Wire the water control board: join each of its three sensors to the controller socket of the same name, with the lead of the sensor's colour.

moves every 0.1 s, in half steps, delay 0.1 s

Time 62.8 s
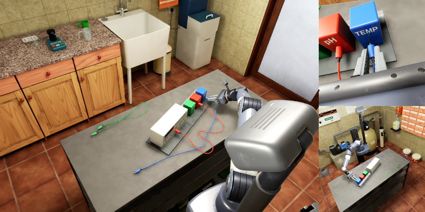C543 R586754542431558543553499585014e609683448

R493506511500504500500
R495504510
R495504512
R494504513
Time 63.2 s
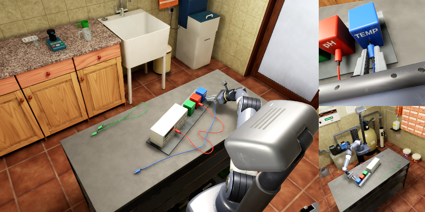C543 R584754543432558545555500583014e608682448

R492504513
R488504514
R483504518
R478504522
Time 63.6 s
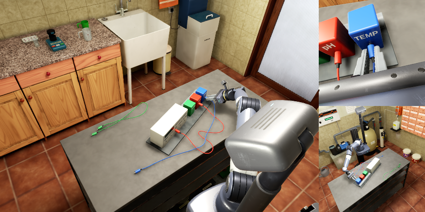C543 R583755544433559545555500583014e607683448

R476504524
R475504527
R476504524503502503500
R481504521
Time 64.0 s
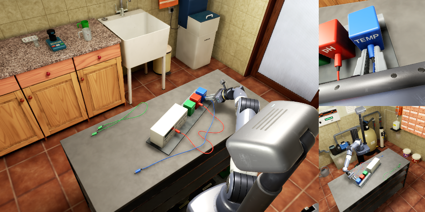C543 R582755545433560544555500583014e606684449

R490504514
R501504508
R504502505
R503502503
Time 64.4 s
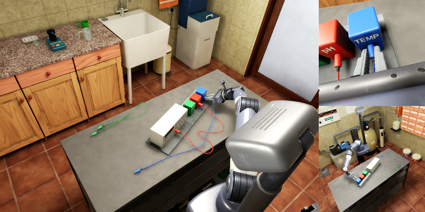C543 R582755545433559545556500583013e606683449

hold
hold
R501502504501498502514
hold
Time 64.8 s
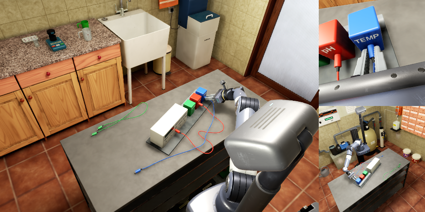C543 R582755545433558546556500583013e606683448

hold
R504504505498500501500
R506504504498500501504
R515492495
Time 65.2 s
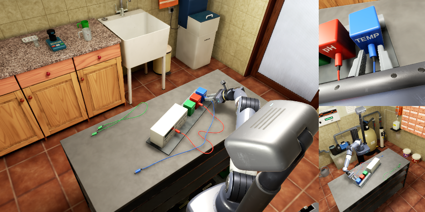C543 R582754544432558545556500583027e606683448

R527478485500496500500
R538464469500492500500
R542460453500488500500
R526458431500484500500
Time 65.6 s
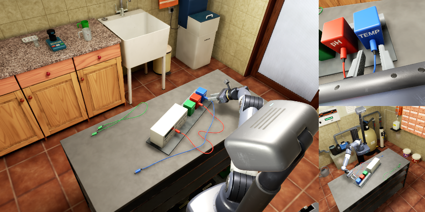C543 R588749540431558543553500585031e609677446

R504462415497482499500
R471476411497482499500
R445494413498482501500
R432504413500482500500
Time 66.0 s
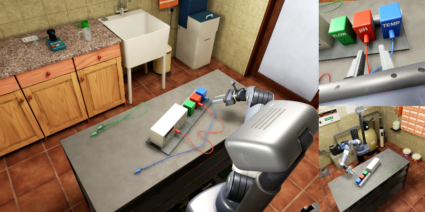C543 R588741522427558535543500590031e611662438

R429504411500482500500
R428504412498480501500
R431504415497480499500
R431504415497482499500
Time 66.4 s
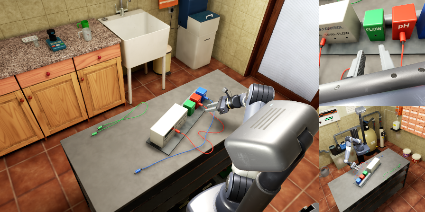C543 R573741502423558525531500595031e604650431

R430504413498482501500
R433504415500482500500
R433504415500482500500
R432504413498480501500
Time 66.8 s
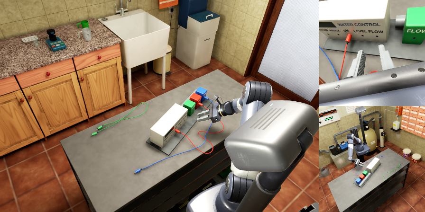C543 R558741482420559515518500598031e597642425

R432504413497480499500
R433502415499482498500
R433502415500482500500
R433502415498482501500
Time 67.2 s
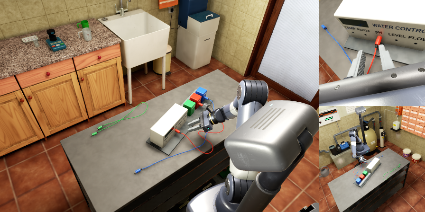C543 R542741463420560504504500600031e589636419

R433504415498482501500
R433502415500482500500
R431504415500482500500
R427506418500482500500
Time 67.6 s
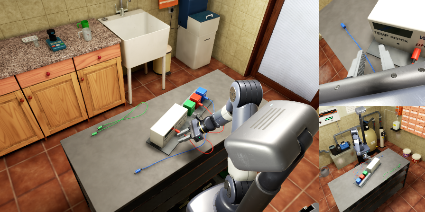C543 R527741443420560493491500600031e580632414

R427508423498482501500
R424510426498482501500
R420514429500482500500
R417518432500482500500
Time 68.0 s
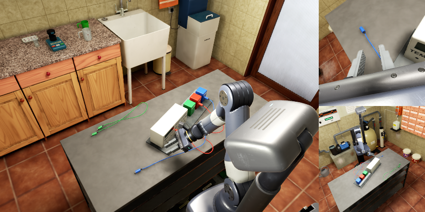C543 R511742425422560482478500597031e569630409

R418526442500484500500
R429538468500486500500
R444548495498486501500
R463546516498488501500
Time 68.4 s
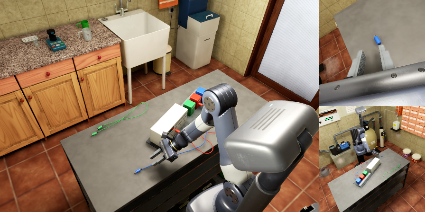C543 R493748412425561473466500594031e555634408

R480538521500492500500
R492522515
hold
hold
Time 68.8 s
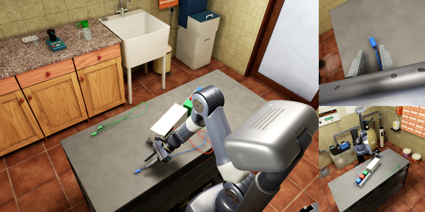C543 R488755415427560468460500591031e549641414

hold
hold
hold
R499500504
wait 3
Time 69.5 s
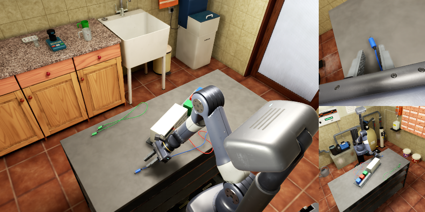C543 R488755415427560468460500592031e549641414

R489508497
R474514492
R462522487
R460530486
R467534490
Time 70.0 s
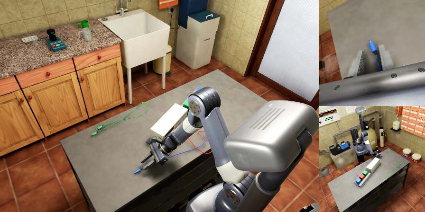C543 R482757413427560468460500592031e545643413

R477532493
R487524498
R492520501
R499516503
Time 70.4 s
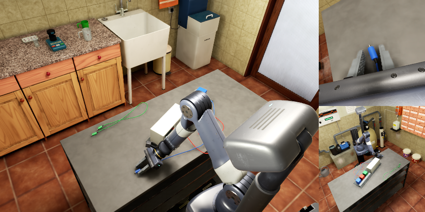C543 R477764410427560468460500592031e538649415

R501512504
R501508504
R501508504500500500469
hold
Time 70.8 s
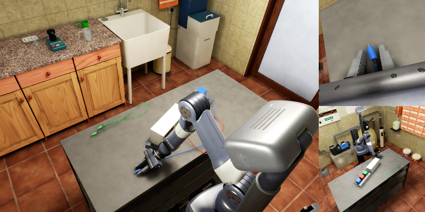C543 R476765410427560468460500592031e537650415

hold
hold
hold
hold
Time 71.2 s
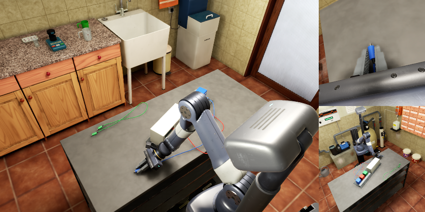C543 R476765411426559468460499592014e537650415

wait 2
R506490500499502498500
R515470501497506497500
R529458512497516499500
R542458520497526499500
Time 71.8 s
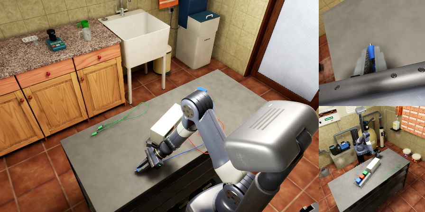C543 R479761411426560470463501593014e539647413

R553464529496532499500
R564470536496536499500
R570478542496536499500
R571482544496538499500
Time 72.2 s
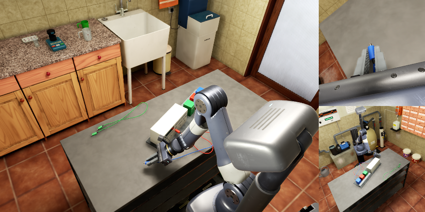C543 R493752418421560490491504600014e553636410

R570488547496538501500
R571492551496538501500
R570496553494536502500
R568500556494538502500
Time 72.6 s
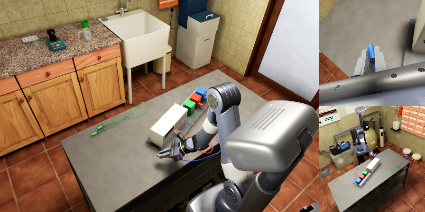C543 R507750426420559509516507599014e561633410

R566506561496538501500
R559512565496536499500
R542518564496534499500
R523520560496530501500
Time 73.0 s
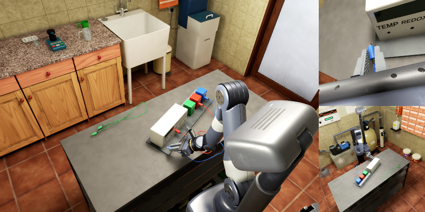C543 R520751439425559528542510590014e569634414

R503518547499524503500
R490516535498516501500
R492510520500508500500
hold
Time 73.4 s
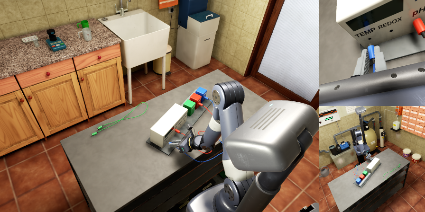C543 R520755448429559539556512582014e567637418

R501502504
hold
R499502504
R496502506
R492500507
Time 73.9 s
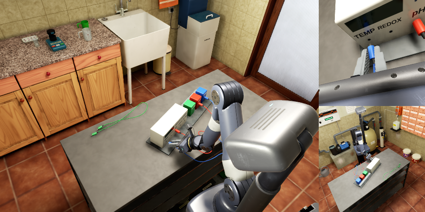C543 R520755448429559539556512582014e566637418

R492500509
R492502509
R492502509
R492502509
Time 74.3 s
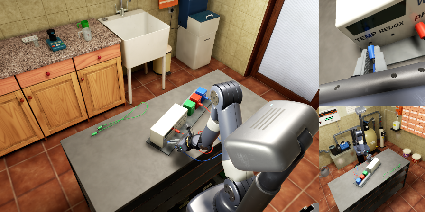C543 R518755449429559539556512582014e565637418

R491502511
R490502514
R482502516
R479502519
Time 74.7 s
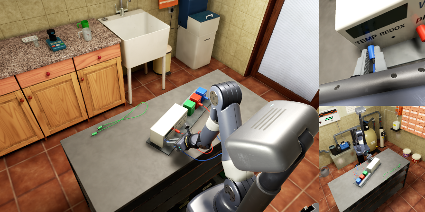C543 R517754450430559539556512582014e564637418

R475502521501500502500
R479502519
R477502520
R481502519
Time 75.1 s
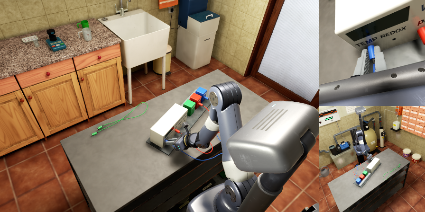C543 R516755450430560539556512582014e563637417

R489502512
R497500505
R501500502
R503500501
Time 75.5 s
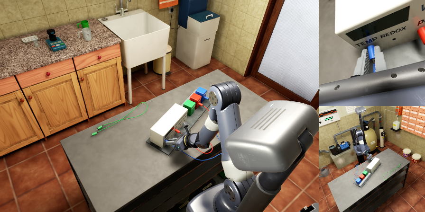C543 R516755450430560539556512582014e564637417

R503500501
hold
hold
R503500501501500502513
hold
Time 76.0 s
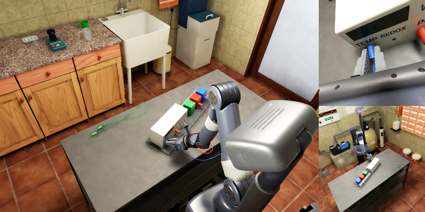C543 R516755450430559540556512582014e564638418

hold
hold
R508498499498498501510
R522486489
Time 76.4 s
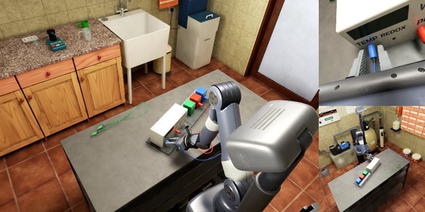C543 R516754450429559540556512582027e564637418

R536472476500498500500
R549462463502494499500
R554454451502492499500
R551446437502490499500
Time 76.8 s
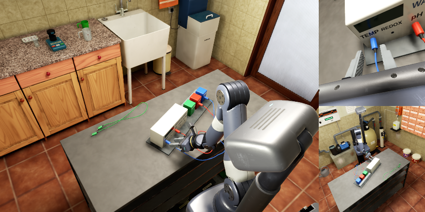C543 R523748444429559538554511583037e571632412

R530448425500488500500
R501456418501488502500
R466466421503488501500
R436476430502488499500
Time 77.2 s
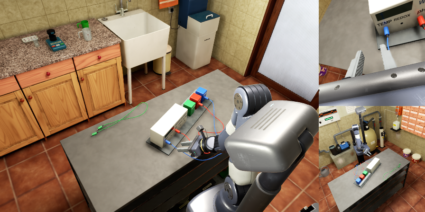C543 R529737428426558533547510588037e579622393

R416486449502490499500
R404494468501490502500
R395498488501488502500
R395498507503488501500
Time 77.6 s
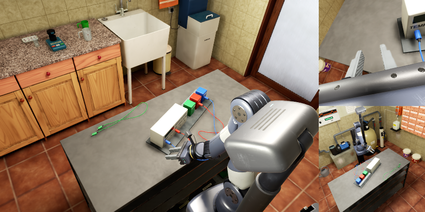C543 R512733415423558528540509591037e572619383

R394498524503488501500
R399500539501488502500
R401500553501488502500
R406500560503490501500
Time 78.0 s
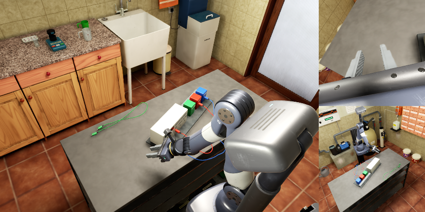C543 R489733418421557522532507595037e561623386

R410500565503490501500
R413500570503488501500
R418500577503490501500
R424500583503490501500
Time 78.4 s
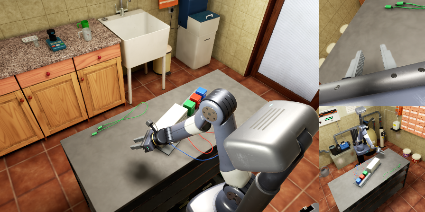C543 R469733430419556516524506597037e551629395

R436500590503490501500
R448500599503490501500
R465500606503490501500
R485502610503490501500
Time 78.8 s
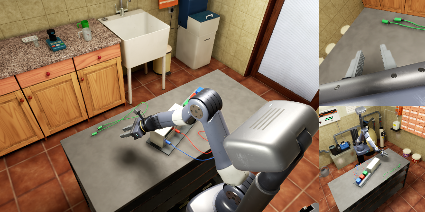C543 R454733449418556511516504599037e544638406

R504502610501490502500
R522502608501490502500
R536502604503490503500
R545502601503490503500
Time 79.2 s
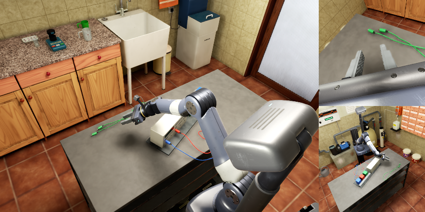C543 R454733471417555504508503600037e544649419

R553502594503490501500
R563502591503490501500
R564504582503490501500
R560504569501490502500
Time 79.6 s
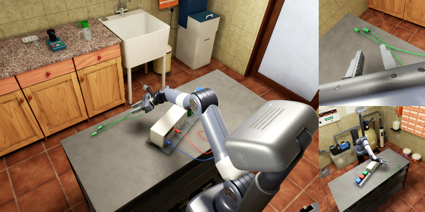C543 R466733492416554499500501600037e550659432

R553504554501492502500
R543502541
R526502527500498500500
R511504515500498500500
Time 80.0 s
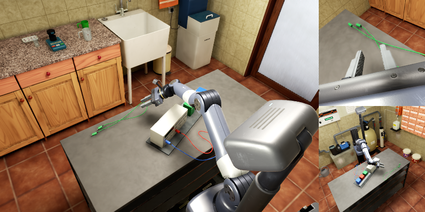C543 R478733503416554495494500600037e556666439

hold
hold
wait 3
R497504505
hold
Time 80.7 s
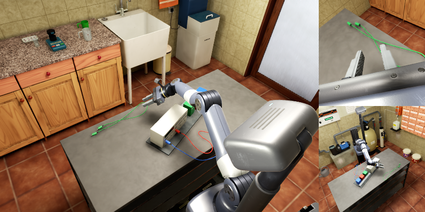C543 R479733505416554494493500600037e557667440

hold
hold
B500504504
B502516514
B503532527
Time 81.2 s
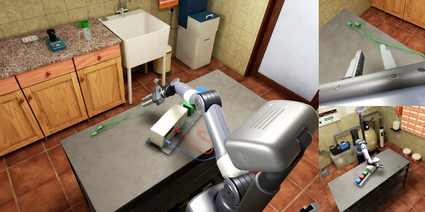C543 R478733504416554494493500600037e556667440

B503544537
B503548541
B503543537
B503532528
